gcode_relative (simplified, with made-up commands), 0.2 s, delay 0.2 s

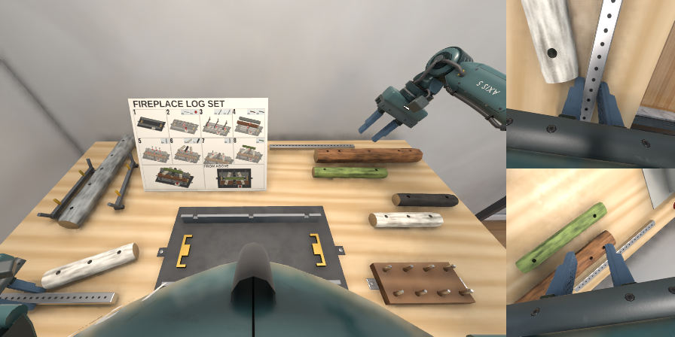R 580 -349 193, 7 41 -91, 30 86 41, 40. L 194 492 23, 1 -17 -99, -100 -1 -1, 19. Base. Head 0 46. Camera 110 1 526, 70 0 -72, 0 -100 0

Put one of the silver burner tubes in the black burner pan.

T2 G91 G1 X10.7 Y-35.2 Z22.4 A0.0 B0.0 C0.0 S0.3
